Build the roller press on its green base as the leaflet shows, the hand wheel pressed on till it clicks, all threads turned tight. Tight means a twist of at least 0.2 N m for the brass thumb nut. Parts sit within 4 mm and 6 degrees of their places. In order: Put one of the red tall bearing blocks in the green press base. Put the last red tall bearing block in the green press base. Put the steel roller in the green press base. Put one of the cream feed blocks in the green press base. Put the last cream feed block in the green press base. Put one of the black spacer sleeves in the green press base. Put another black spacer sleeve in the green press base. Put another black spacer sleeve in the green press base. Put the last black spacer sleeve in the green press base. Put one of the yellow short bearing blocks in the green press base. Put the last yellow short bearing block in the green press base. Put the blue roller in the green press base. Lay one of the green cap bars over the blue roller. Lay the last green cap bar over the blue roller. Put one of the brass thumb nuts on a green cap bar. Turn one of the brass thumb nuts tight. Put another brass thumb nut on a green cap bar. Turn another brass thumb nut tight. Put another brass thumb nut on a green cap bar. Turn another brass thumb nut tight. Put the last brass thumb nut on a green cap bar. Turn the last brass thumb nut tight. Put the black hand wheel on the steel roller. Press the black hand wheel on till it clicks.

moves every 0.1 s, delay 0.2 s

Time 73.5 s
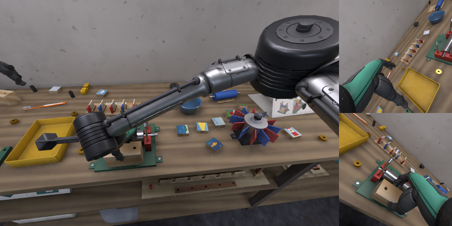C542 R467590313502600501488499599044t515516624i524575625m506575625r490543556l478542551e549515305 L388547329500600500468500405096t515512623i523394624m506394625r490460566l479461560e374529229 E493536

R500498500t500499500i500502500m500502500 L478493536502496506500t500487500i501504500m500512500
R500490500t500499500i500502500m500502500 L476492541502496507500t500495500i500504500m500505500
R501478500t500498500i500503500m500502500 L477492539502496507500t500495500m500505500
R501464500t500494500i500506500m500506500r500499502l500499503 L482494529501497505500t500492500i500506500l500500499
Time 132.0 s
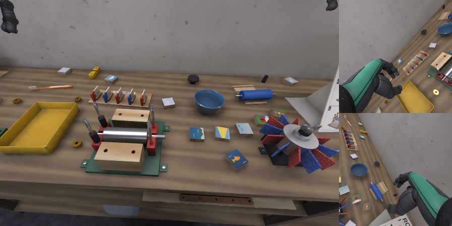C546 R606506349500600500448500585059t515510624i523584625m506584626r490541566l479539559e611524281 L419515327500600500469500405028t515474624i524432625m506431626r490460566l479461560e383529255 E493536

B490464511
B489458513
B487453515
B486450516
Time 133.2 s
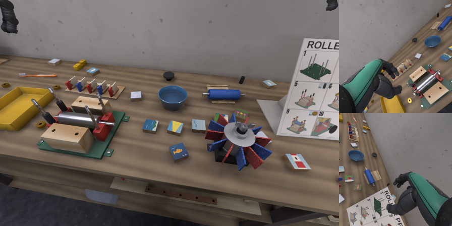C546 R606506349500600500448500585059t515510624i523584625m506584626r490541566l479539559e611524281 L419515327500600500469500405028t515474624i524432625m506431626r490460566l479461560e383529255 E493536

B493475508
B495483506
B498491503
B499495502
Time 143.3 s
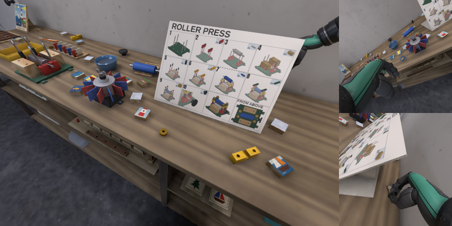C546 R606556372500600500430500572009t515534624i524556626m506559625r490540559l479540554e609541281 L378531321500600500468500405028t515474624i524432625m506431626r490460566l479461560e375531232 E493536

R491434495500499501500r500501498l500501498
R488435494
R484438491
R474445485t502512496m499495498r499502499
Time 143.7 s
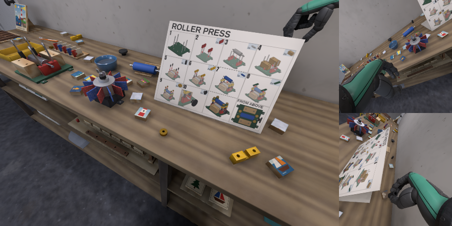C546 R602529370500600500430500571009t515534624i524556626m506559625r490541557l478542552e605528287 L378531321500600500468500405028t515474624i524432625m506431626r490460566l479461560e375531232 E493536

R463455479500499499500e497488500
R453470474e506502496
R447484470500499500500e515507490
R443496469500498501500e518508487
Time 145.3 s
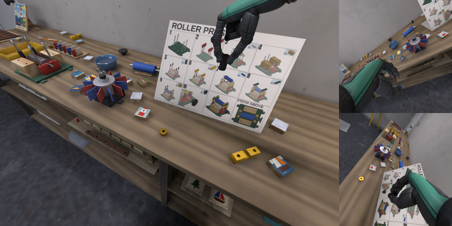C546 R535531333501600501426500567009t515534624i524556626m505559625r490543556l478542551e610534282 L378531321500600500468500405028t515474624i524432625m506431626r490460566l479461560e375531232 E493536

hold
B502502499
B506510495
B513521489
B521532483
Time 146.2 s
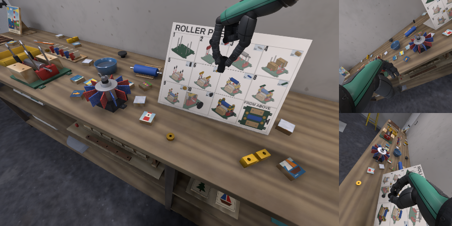C546 R535532334500600501426500567009t515534624i524556626m505559625r490543556l478542551e610534282 L378531321500600501468501405028t515474624i524432625m506431626r490460566l479461560e375531232 E493536

B538555469
B537553471
B534549474
B529543477
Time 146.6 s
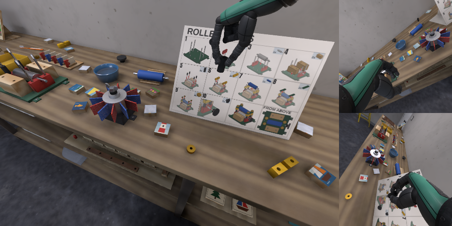C546 R535532333500600501426500567009t515534624i524556626m505559625r490543556l478542551e608534282 L378531321500600500468500405028t515474624i524432625m506431626r490460566l479461560e372531235 E493536

B523534481
B517524487
Rm501496499 B509513493
B504507496
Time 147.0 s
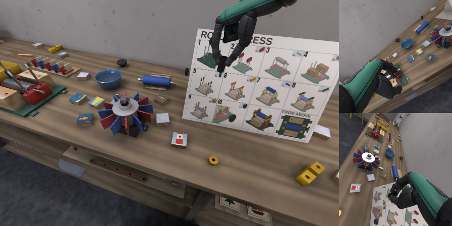C546 R535532333501600500426500567009t515534624i524556626m505559625r490543556l478542551e611534281 L378532321500600500468500405028t515474624i524432625m506431626r490460566l479461560e376531231 E493536

B504511495
B509522490
B514535483
B519546478
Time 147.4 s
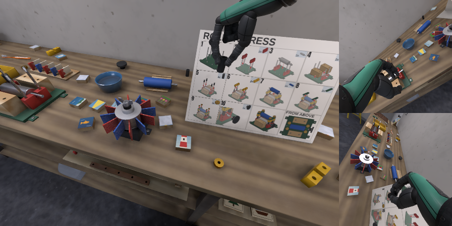C546 R535532333500600501426500567009t515534624i524556626m507560625r490543556l478542551e609534282 L378530321500600500468500405028t515474624i524432625m506431626r490460566l479461560e374531232 E493536

B522554475
B525558472
B526561470
B526561470
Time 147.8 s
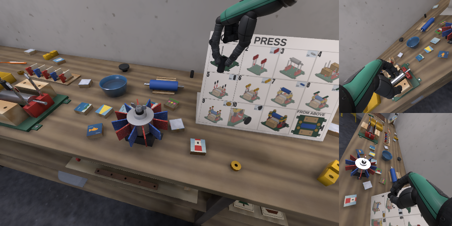C546 R535532333500600500426500567009t515534624i524556626m507560625r490543556l478542551e610534282 L378531321500600500468500405028t515474624i524432625m506431626r490460566l479461560e375531232 E493536

B525559472
B523554474
B520548477
B516538481
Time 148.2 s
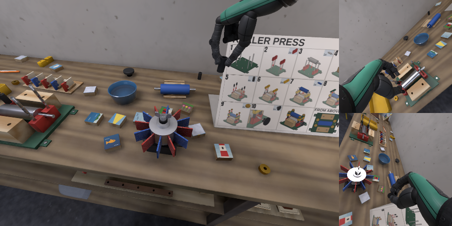C546 R535532333500600500426500567009t515534624i524556626m507560625r490543556l478542551e608534282 L378531321500600500468500405028t515474624i524432625m506431626r490460566l479461560e372531234 E493536

B511527487
B506515493
B502508496
B502510495
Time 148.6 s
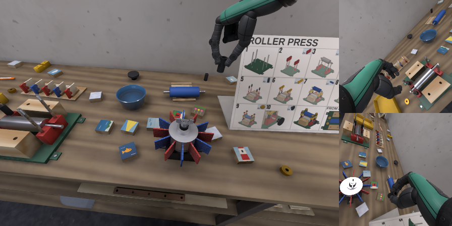C546 R535532333501600500426500567009t515534624i524556626m507560625r490543556l478542551e611534281 L378532321501600500468500405028t515474624i524432625m506431626r490460566l479461560e376531232 E493536

B504522490
B507535485
B509547480
B511555476
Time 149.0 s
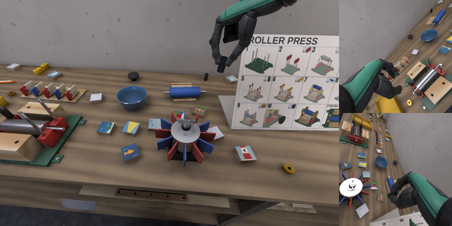C546 R535532334500600501426499567009t515534624i524556626m507560625r490543556l478542551e608534282 L378530321499600501468500405028t515474624i524432625m506431626r490460566l479461560e373531232 E493536

B512561473
B512563472
B512564471
B513562472
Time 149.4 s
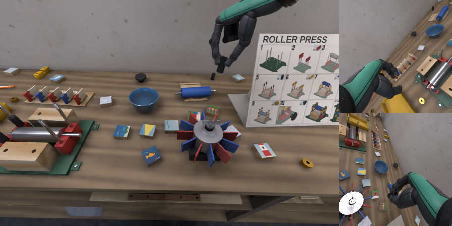C546 R535532333500600501426500567009t515534624i524556626m507560625r490543556l478542551e611534282 L378531321500600500468500405028t515474624i524432625m506431626r490460566l479461560e375531232 E493536

B512559474
B510552477
B508543481
B506532486
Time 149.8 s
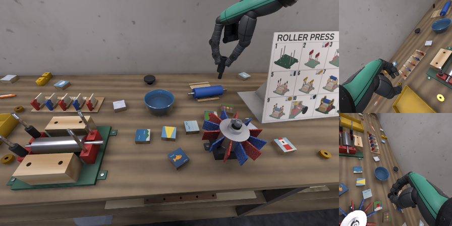C546 R535532333500600501426500567009t515534624i524556626m507560625r490543556l478542551e608534281 L378531321500600500468500405028t515474624i524432625m506431626r490460566l479461560e373531233 E493536

B504520491
hold
hold
hold
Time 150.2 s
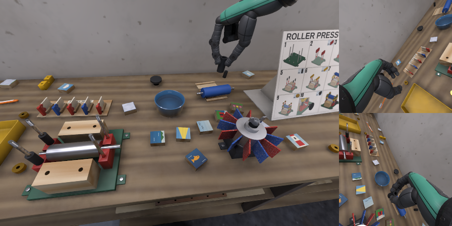C546 R535532333501600500426500567009t515534624i524556626m507560625r490543556l478542551e611534282 L378531321500600500468500405028t515474624i524432625m506431626r490460566l479461560e376531232 E493536

Rt503512496m499495497
hold
hold
hold
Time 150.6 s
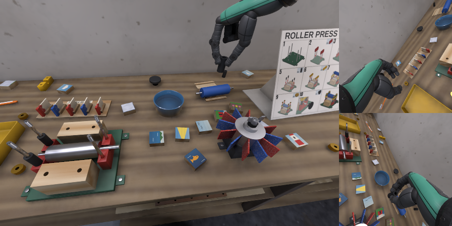C546 R535532333500600500426500567009t515534624i524556626m507560625r490543556l478542551e610534282 L378531321500600500468500405028t515474624i524432625m506431626r490460566l479461560e374531232 E493536

hold
R500500499
R491501494
R479502488500499500500
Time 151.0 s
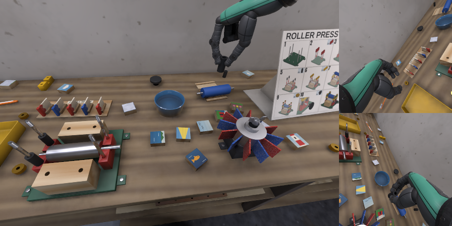C546 R535532333500600500426500567009t516534624i524556626m506559624r490543556l478542551e610534282 L378531321500600500468500405028t515474624i524432625m506431626r490460566l479461560e375531232 E493536

R464503480
R452504474500499500500
R446505470500498500500
R444506468t501512497m500496499
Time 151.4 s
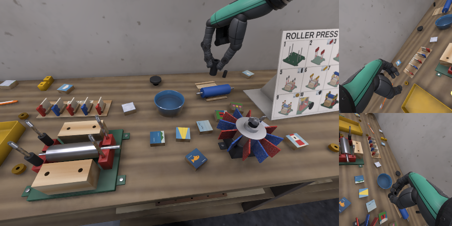C546 R527533329500600500425500566009t516534624i524556626m506559624r490543556l478542551e607535285 L378531321500600500468500405028t515474624i524432625m506431626r490460566l479461560e375531232 E493536

R443506468500498500500
R443505468
R443505468500498500500
R443506468500498501500e453488518
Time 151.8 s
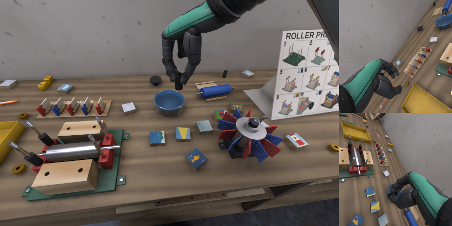C546 R505535316501600501424500565009t516534625i524556626m506559625r490543556l478542551e594534295 L378531321500600500468500405028t515474624i524432625m506431626r490460566l479461560e375531232 E493536

R443506468500498501500e450488515
R444505468500498501500
R447506469
R453506473500499501500e458486503
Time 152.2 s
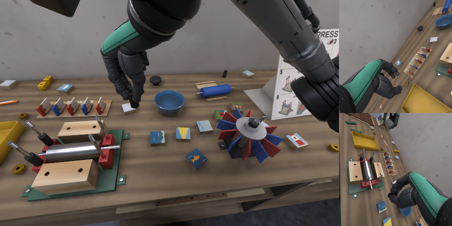C546 R484537305501600501422500563009t516534625i524556626m506559625r490543556l478542551e574530303 L378531321500600500468500405028t515474624i524432625m506431626r490460566l479461560e375531232 E493536

R470512483e478485500
R487515493e494493499
R498512499e503502500
hold
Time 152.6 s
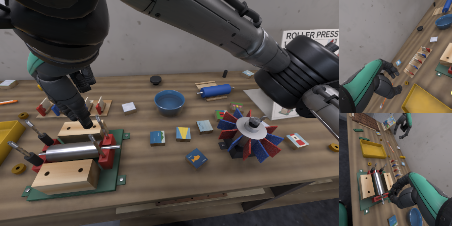C546 R463540293501600501421500561009t516534625i524556626m506559625r490543556l478542551e557524305 L378531321500600500468500405028t515474624i524432625m506431626r490460566l479461560e375531232 E493536

hold
hold
R501504501499499501500
R502509501499499502500
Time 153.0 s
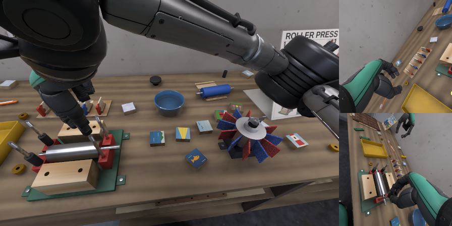C546 R462544292500600501421500561009t516534625i524556626m506559625r490543556l478542551e557525305 L378531321500600500468500405028t515474624i524432625m506431626r490460566l479461560e375531232 E493536

R502512501
R501512500500500501500
R500511500
R500511500
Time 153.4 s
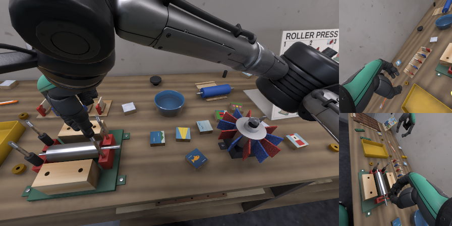C546 R462547292499600500421499561009t516534625i524556626m506559625r490543556l478542551e559527305 L378531321500600500468500405028t515474624i524432625m506431626r490460566l479461560e375531232 E493536

R500510500
R500508500
R500505500t501510497m500497499
Rt500508497i498494498
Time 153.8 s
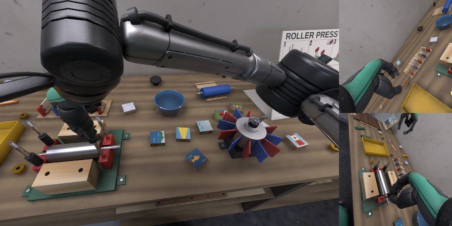C546 R462552293498600500421499561009t516534625i524556626m506559625r490543556l478542551e560530305 L378531321500600500468500405028t515474624i524432625m506431626r490460566l479461560e375531232 E493536

hold
hold
R501507501t501510497i499493497r500500501
R500516501t502514496i498491497m500495498
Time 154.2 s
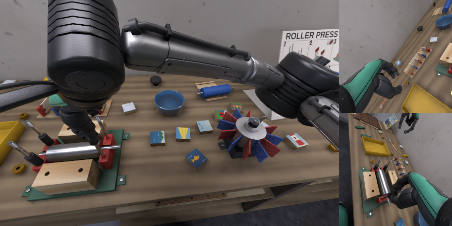C546 R462553293498600500421499561009t515534624i524556626m506559625r490543556l478542551e560531305 L378531321500600500468500405028t515474624i524432625m506431626r490460566l479461560e375531232 E493536

R500525501t502516495m500494497
R500529501t502518494i498490496m500493497
R501529501t501516495i498491496m500495498r500500499
R500525500t502518494i498490496m500494498
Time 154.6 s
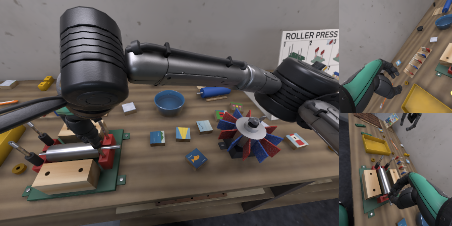C546 R462558293498600500421499561009t515534624i524556626m506559625r490543556l478542551e561534305 L378531321500600500468500405028t515474624i524432625m506431626r490460566l479461560e375531232 E493536

R500518500t502520493i497489496m500493497
R500512501
R500506501e502500500
Ri498488495
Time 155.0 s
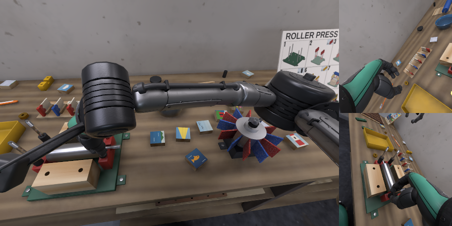C546 R462569292498600500421499561008t515534624i524556626m506559625r490543556l478542551e563539304 L378531321500600500468500405028t515474624i524432625m506431626r490460566l479461560e375531232 E493536

hold
hold
Rt501511497i499495498m500496499
Rt500501500i499501500m500500501
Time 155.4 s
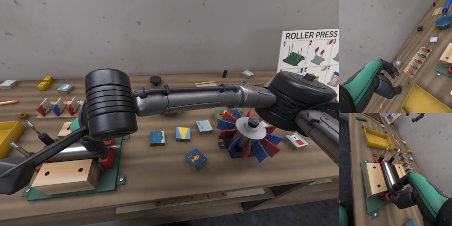C546 R462570293498600500421498561008t515534624i524555626m506558625r490543556l478542551e563539304 L378531321500600500468500405028t515474624i524432625m506431626r490460566l479461560e375531232 E493536

Rt500499500i499501500m500501500
Rt500499500i499502500m500502500
Rt500498500i500502500m500503500
Rt500498500i500503500m500503500
Rt500492500i500512500m500508500r500499504l500499503
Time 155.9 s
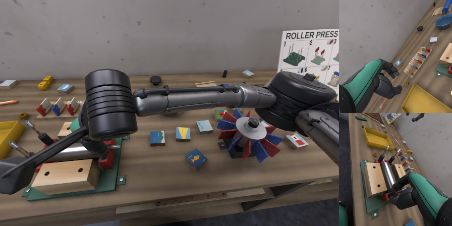C546 R462571293498600500421499561013t515531625i523558626m506560625r490543556l478542551e563539304 L378531321500600500468500405028t515474624i524432625m506431626r490460566l479461560e375531232 E493536

Ri500510500m500506500
Rt500496500m500505500r500498507l501498506
Rl500499503
Rr500501503l500500503
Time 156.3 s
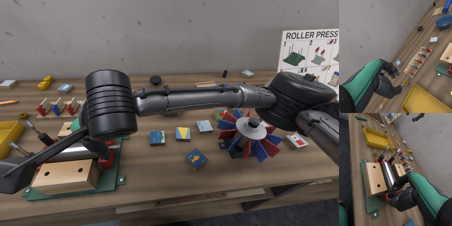C546 R462571293498600500421499561029t515524625i523568626m506567625r490542559l478541554e563539304 L378531321500600500468500405028t515474624i524432625m506431626r490460566l479461560e375531232 E493536

Rr500500502l500500502
Rr500500502
hold
R500494499r500499501l501500501
R500485499r500499501
R500472500
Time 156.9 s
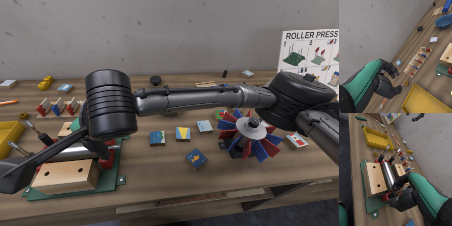C546 R462571293498600500421499561029t515525625i523569626m506569625r490541565l478540558e563539304 L378531321500600500468500405028t515474624i524432625m506431626r490460566l479461560e375531232 E493536

R501461500l500499501
R505454505499502500500
R514453514499505501500
R526463526499510502500e523484498
